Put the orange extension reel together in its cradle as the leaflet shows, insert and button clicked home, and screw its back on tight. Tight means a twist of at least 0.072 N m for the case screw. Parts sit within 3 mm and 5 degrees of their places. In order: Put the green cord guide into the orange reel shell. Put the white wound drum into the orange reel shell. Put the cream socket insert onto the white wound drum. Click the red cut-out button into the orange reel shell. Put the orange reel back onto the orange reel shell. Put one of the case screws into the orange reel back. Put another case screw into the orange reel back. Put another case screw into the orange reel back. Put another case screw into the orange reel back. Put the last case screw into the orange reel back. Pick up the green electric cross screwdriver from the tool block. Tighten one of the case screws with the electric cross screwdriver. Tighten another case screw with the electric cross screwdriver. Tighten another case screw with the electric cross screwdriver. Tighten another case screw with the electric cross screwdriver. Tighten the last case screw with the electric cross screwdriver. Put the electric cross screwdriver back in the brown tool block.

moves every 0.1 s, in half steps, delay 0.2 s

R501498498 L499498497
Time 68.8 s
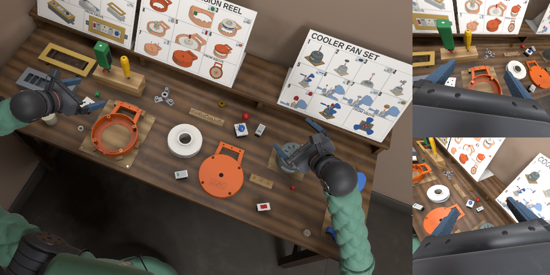C565 R584722360470552580574459554110e646789249 L429739398556557561574499433110e297778341

hold
R501500496e497502497 Le502498501
Re497498490 L501498496e504502500
Re498492484 Le508506497
Re496490483 Le508508495
Re494490481 L499500497e507506492
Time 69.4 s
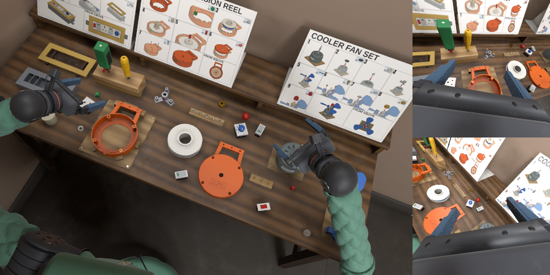C565 R584723360470552580574459554110e646788247 L429739398556556560574499433110e298779340

Re494488481 Le508504490
Re495486479 L499498497e509502488
R499498497e494486483 Le506500490
Re495488485 L501496498e506496490
R501498498e495492490 L501496498e505496493
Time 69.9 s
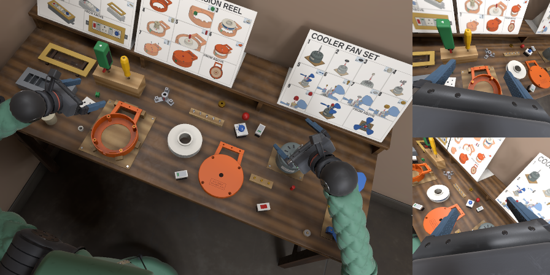C565 R584722360470552580574459554110e645784241 L429739398556557560574499433110e300782337

R501496498e497496497 Le501494496
hold
hold
L501494496
L505476493
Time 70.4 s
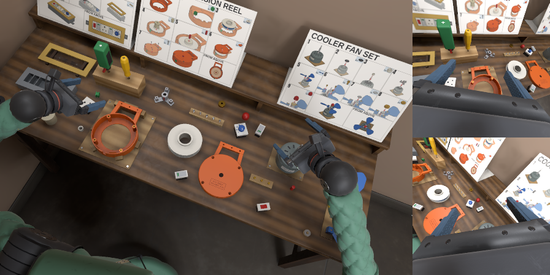C565 R584723360470552580574459554110e645782239 L429739398556557560574499433110e301782336

L512456492
L519446490
L523448490
L526448488e480386518
L524454488e484394513
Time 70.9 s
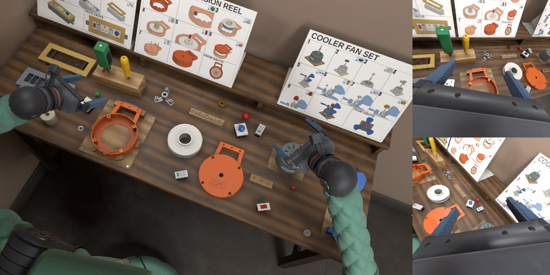C565 R584722360470552580574459554110e645782239 L433730397556557560574499433110e298766341

L520466486e506446524
L522478487e530506544
L524482488e549534557
R501498498 L526482488e559548565
L524482488e563550565
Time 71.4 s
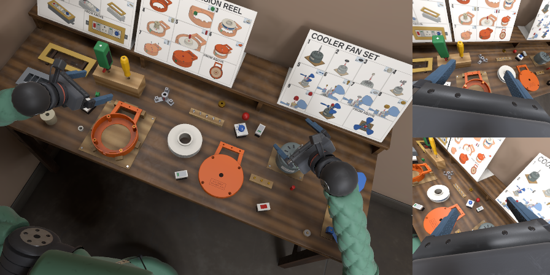C565 R584722360470552580574459554110e645782239 L439723394556557561574499433110e301755348

L529482485e571544568
L542484480e577532572
L554488476e582524576
L546494481
L532496484
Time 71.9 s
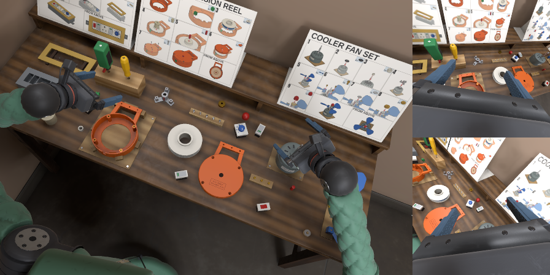C565 R584723360470552580574459554110e645782239 L448719391556557560574499433110e317763365

L514496490
hold
hold
hold
hold
